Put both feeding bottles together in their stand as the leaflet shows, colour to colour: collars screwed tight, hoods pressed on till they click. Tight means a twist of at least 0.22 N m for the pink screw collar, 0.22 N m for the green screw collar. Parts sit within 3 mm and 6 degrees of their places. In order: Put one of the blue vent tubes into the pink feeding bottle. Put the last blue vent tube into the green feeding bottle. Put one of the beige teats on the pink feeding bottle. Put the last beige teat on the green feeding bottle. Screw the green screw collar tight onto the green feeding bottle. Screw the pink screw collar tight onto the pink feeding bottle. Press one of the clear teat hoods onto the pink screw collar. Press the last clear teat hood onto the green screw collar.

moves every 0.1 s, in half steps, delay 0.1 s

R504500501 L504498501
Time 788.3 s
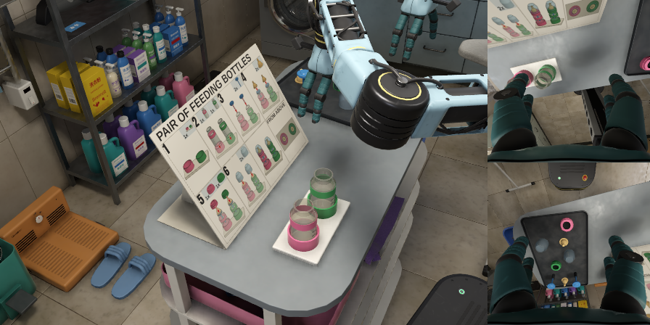C540 R592645528500600500432500426112t519434631i519566631m481566631r481434631e657600567 L533648475500600500568500574112t519566631i519434631m481434631r481566631e544605401

B500501503
B501502510
R502498498 B502504521
B503507532
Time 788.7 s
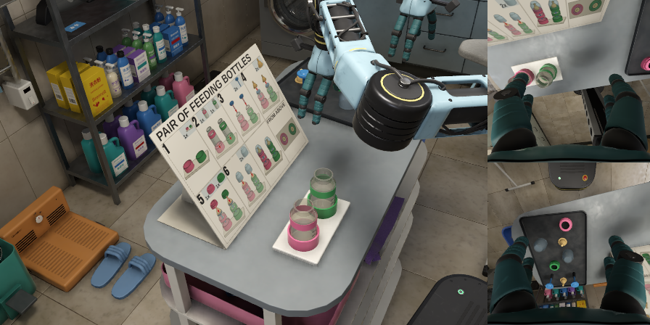C540 R590645527500600500434500425112t519434631i519566631m481566631r481434631e656600567 L532648473500600500566500575112t519566631i519434631m481434631r481566631e545605399

B504510542
B505511550
B506513558
B507515566
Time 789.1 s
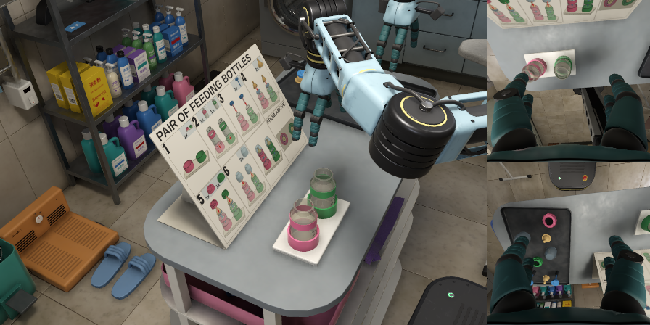C540 R577645515500600500444500417112t519434631i519566631m481566631r481434631e639600564 L526648454500600500556500583112t519566631i519434631m481434631r481566631e548605384

B507516572
B507517576
B507518579
B507518581
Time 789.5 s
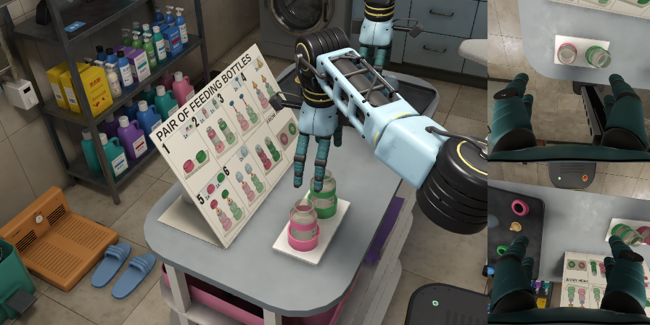C540 R558645492500600500463500407112t519434631i519566631m481566631r481434631e610600553 L522648421500600500537500593112t519566631i519434631m481434631r481566631e558605359

B507518582
L504498501 B507518581
B507518578
B507517573
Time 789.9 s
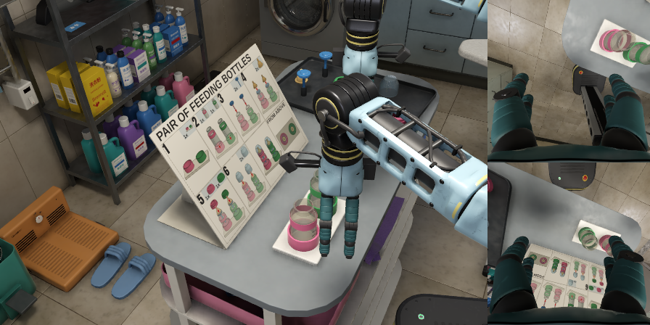C540 R545645462500600500487500401112t519434631i519566631m481566631r481434631e580600534 L527648385500600500513500599112t519566631i519434631m481434631r481566631e577605333

B507515568
B506513562
B505512554
B504510545
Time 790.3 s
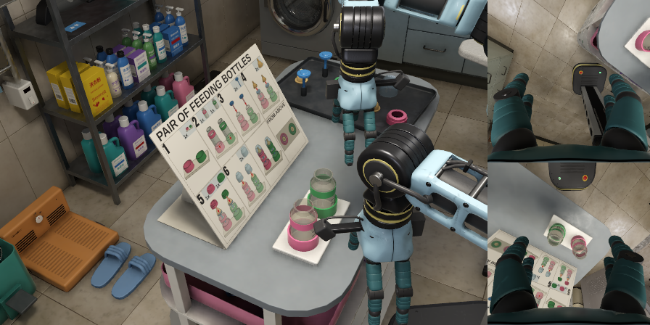C540 R539645436500600500506500400112t519434631i519566631m481566631r481434631e559600512 L536649356500600500494500600112t519566631i519434631m481434631r481566631e596605315

B504508535
B503506525
B502503515
hold
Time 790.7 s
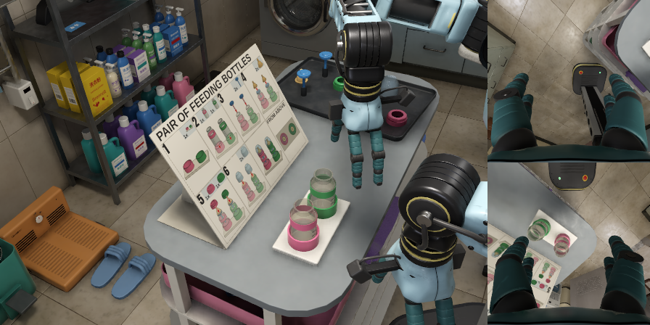C540 R538645423500600500516500401112t519434631i519566631m481566631r481434631e549600499 L543648343500600500484500599112t519566631i519434631m481434631r481566631e608605307

hold
hold
hold
L502500498
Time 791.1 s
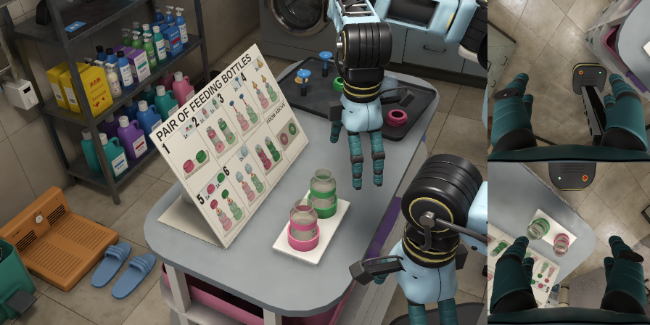C540 R538645423500600500516500401112t519434631i519566631m481566631r481434631e548600498 L543648344500600500484500599112t519566631i519434631m481434631r481566631e609605306

hold
hold
hold
R503474521t500503500i500497500m500497500r500503500 L497510516504506511500t500497500i500504500m500504500r500496500
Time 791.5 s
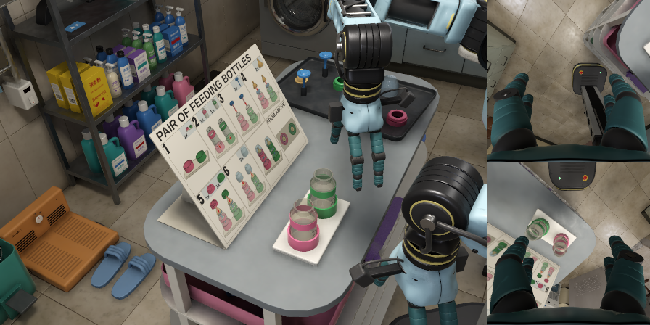C540 R538645422500600500516500401112t519434631i519566631m481566631r481434631e548600498 L543649343500600500484500599112t519566631i519434631m481434631r481566631e610605306

R503456541t500512500i500488500m500488500r500512500 L493522531509512522500t500488500i500512500m500512500r500488500
R507462580t500512500 L488538547514520535500t500488500i500512500m500512500r500488500
R511486617t500511500i500489500m500489500r500511500 L486546561517524543500t500489500i500511500m500511500r500489500
R510514646t500511499i500490499m500490499r500510499e545524631 L485552568520528550500t500489500i500511500m500511500r500489500
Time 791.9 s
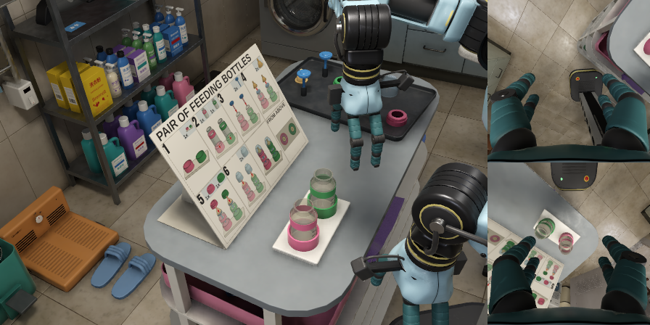C540 R539640430500600500516500401093t519446631i519555632m481555632r481445632e550599503 L541653348488599506492493599093t519554631i519445631m481445631r481555631e612607305

R511528656t500511500i500489500m500489500r500511500e560532638 L484554572522530552500t500497501i500505501m500505501r500495501
R510536658t500511500i500489500m500489500r500511500e575536634 L486554571522530552500t500484500i500525500m500525500r500475500
R511536656t500512500i500488500m500488500r500512500e588538626 L487554569521530554500t500497499i500503499m500503499r500497499
R511538654t500512500i500489500m500489500r500511500 L489552569523530555500t500499499i500500499m500500499r500500499
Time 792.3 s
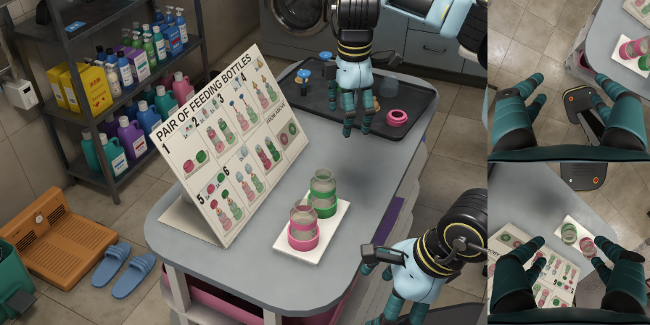C540 R540645456499600499516499401067t519459631i519543631m481543631r481457631e559604526 L538662360462590521512482598064t519542632i519461632m481461632r481539632e619612303

R513538654t500511500i500489500m500489500r500511500 L490552569523532555500
R513538656t500505500i500490500m500490500r500510500 L492550570521532554500
R513538656t500504500i500495500m500495500r500505500 L492550570521530554500
R511538656t500501500i500499500m500499500r500501500 L494550570521530554500
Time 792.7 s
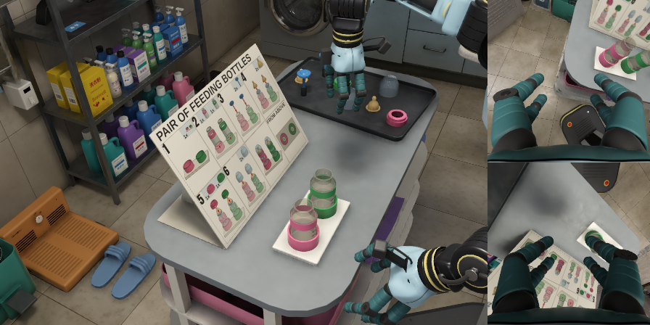C540 R542651482500600499516499401044t519471631i519531631m481531631r481469631e578611545 L535671372443572540535478591072t519544631i519456631m481456631r481544631e624617302

R511538652t500507499i500491498m500491498r500509498 L499548569522530552500
R511534640t500501500i500498500m500498500r500502500 L502544563520528548500
R512530626i500499500m500499500r500501500 L505538558519526542500
R510526613 L507536556518524537500
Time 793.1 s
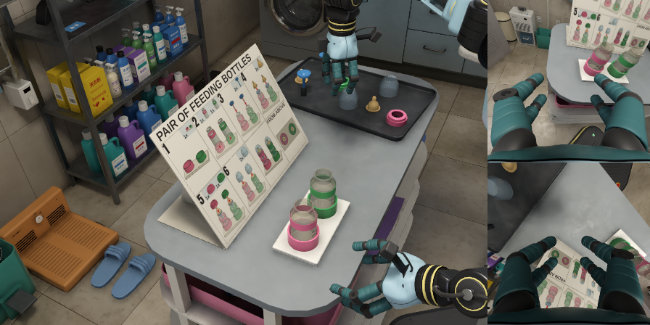C540 R544657506500600499516499401036t519474631i519526631m481526631r481474631e600616554 L533678383433547557555481581072t519544631i519456631m481456631r481544631e623624302

R508526611 L508534552516524537500
R508526611 L504534547516522537500
R509528617e559516500 L503534545516520539500e522584526
R511530630e553518499 L502536547519520542500e534628562
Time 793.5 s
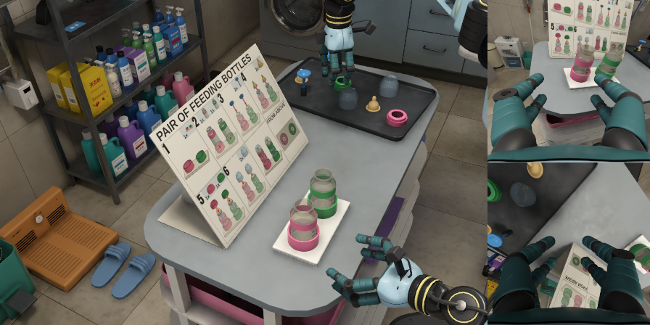C540 R545662525500600499516499401038t519473631i519527631m481527631r481473631e613617555 L534683393434527570570487570072t519544631i519456631m481456631r481544631e624640306

R511534642 L500534547521518544500
R512538650 L503536541518516539500
R511538654 L507528530512512528500
R513538656 L505514519507506517500
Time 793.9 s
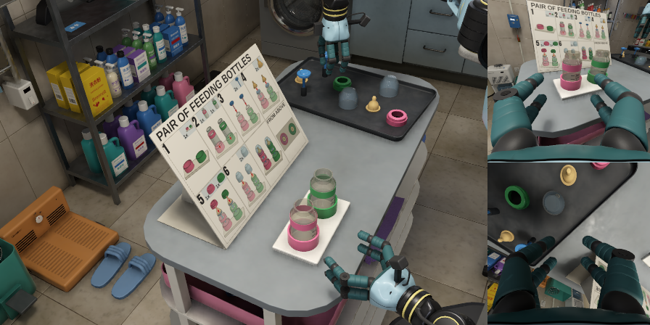C540 R546667548500600499516499401038t519473631i519527631m481527631r481473631e622619555 L534688401439505579579497561072t519544631i519456631m481456631r481544631e628659316

R513536656e498502500 L503506509
R513536654e486504502
R511536652e473506502
R512536648
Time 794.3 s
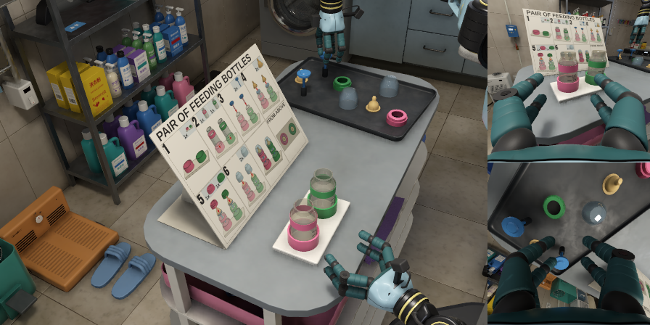C540 R548674574500600498516498401038t519473631i519527631m481527631r481473631e622619554 L534689403440500580580500560072t519544631i519456631m481456631r481544631e629664320

R512532636
R510524611
R509516581
R505508545
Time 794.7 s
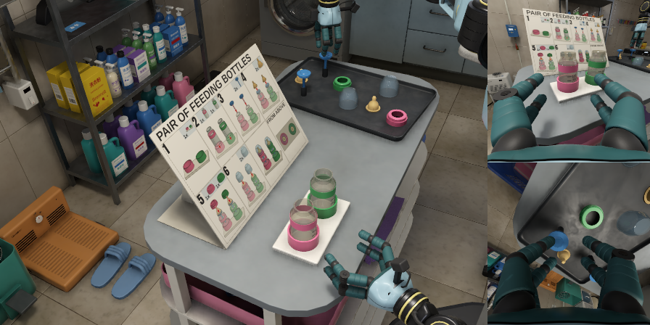C540 R549679596500600498516498401038t519473631i519527631m481527631r481473631e614619555 L534689403440500580580500560072t519544631i519456631m481456631r481544631e629664320

hold
R503500505
hold
hold
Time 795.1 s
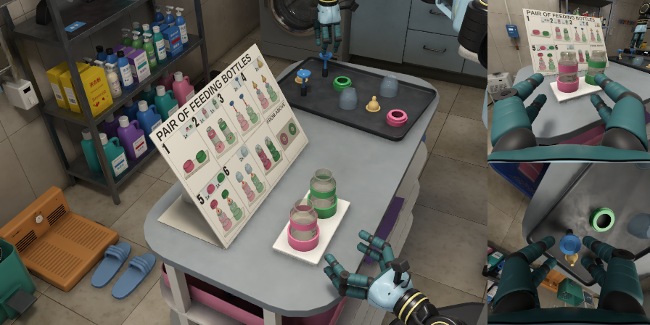C540 R550680600500600500516500401038t519473631i519527631m481527631r481473631e611619555 L535689403440500580580500560072t519544631i519456631m481456631r481544631e629664320

hold
hold
hold
R503496496 L503498496
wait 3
R501518496
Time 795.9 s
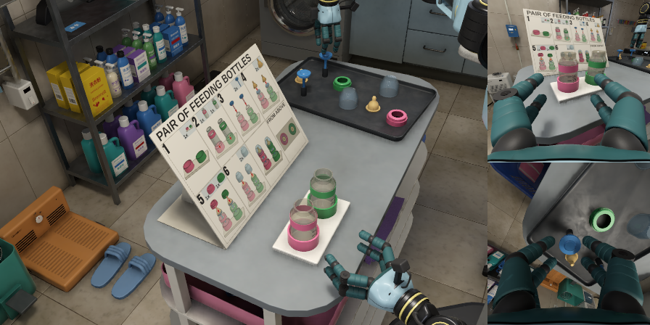C540 R550680600500600500516500401038t519473631i519527631m481527631r481473631e612619555 L535689402440500580580500560072t519544631i519456631m481456631r481544631e629664320

R497534493
R497540493
R499532496
R502518498
